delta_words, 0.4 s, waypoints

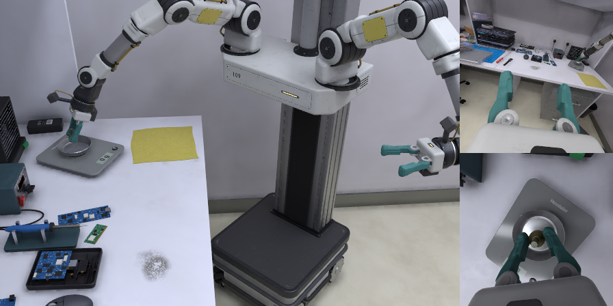R -467 786 1268, -39 90 -20, -45 0 89, 23. L 356 598 870, -98 7 -16, -16 7 98, 72. Camera 862, 0 56 83, 100 -1 0

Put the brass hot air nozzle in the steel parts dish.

R right 1 down 20 tipaway 0 close 22 L right 0 tipaway 0
